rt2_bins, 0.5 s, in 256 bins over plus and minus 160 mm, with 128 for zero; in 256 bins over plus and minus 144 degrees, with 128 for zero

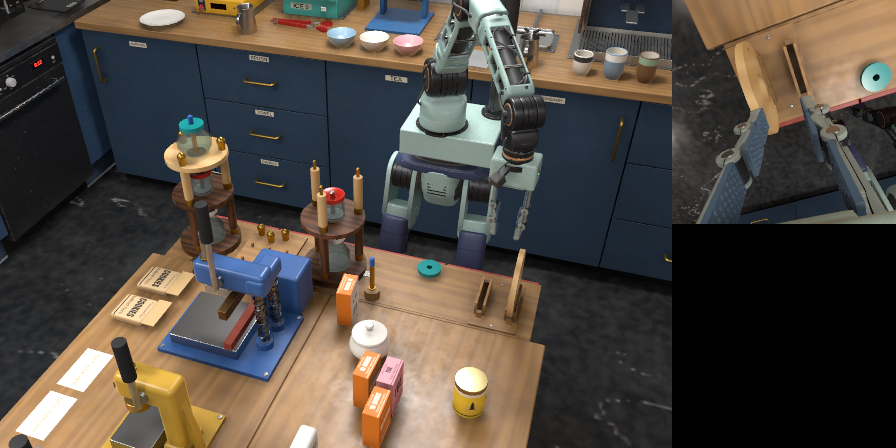R 511 271 233, 0 -1 -100, -4 -100 1, 38. Base. Camera 1775 402 1172, -74 -31 -60, -37 93 -3

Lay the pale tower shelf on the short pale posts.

0 131 156 111 128 128 131 184 128 128 128
